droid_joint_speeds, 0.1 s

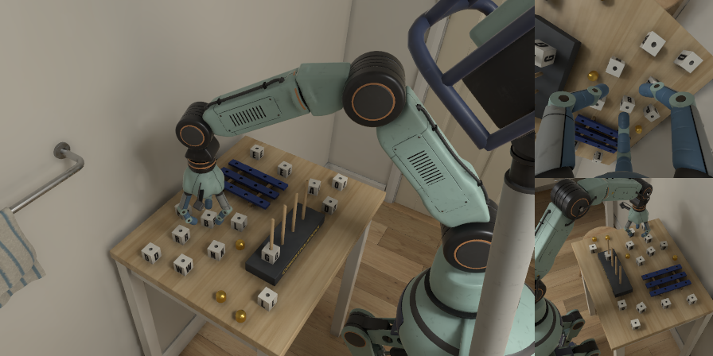R joints -12 24 83 -2 62 18, 519 111 119, -1 0 -100, 100 -8 -1, 49, tips 0 -33 146, 28 16 147, -28 16 147. Torso joints 152. Base. Camera 101 727 880, 30 -69 -66, -91 -42 3

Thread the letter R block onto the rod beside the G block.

[0.01, 0.61, -0.69, -0.06, 0.06, -0.02, 0.65, 0.000, 0.000, 0.000, 0.000, 0.000, 0.000, 0.000, 0.000, 0.000, 0.000, 0.000, 0.000, 0.00]
